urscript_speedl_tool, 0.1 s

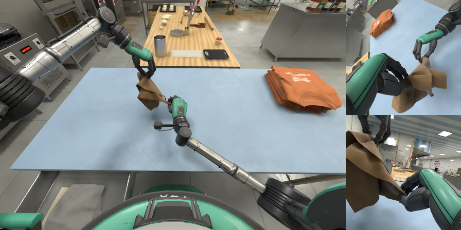R -17 440 410, -37 60 71, 27 -66 70, 0, tips 16 43 122, 21 56 125, 4 56 124, -12 53 122, -28 55 110. L -121 309 463, 0 100 0, -100 0 0, 0, tips 16 -43 123, 21 -59 125, 4 -57 125, -13 -53 122, -28 -54 109. Base. Head 0 48. Camera 1333, 0 80 61, 100 0 0

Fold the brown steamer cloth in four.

speedl(in_tool([-0.003, 0.003, 0.001, -0.04, -0.02, -0.10]), a=5) # right
rq_move(255) # right
set_thumb([0.000, 0.000, 0.000]) # right
set_index([0.000, 0.000, 0.000]) # right
set_middle([0.000, 0.000, 0.000]) # right
set_ring([0.000, 0.000, 0.000]) # right
set_little([0.000, 0.000, 0.000]) # right
speedl(in_tool([0.001, 0.014, 0.018, 0.00, 0.00, 0.08]), a=5) # left
rq_move(255) # left
set_thumb([0.000, 0.000, 0.000]) # left
set_index([0.000, 0.000, 0.000]) # left
set_middle([0.000, 0.000, 0.000]) # left
set_ring([0.000, 0.000, 0.000]) # left
set_little([0.000, 0.000, 0.000]) # left
set_base([0.000, 0.000, 0.00])
set_head([0.00, 0.00])
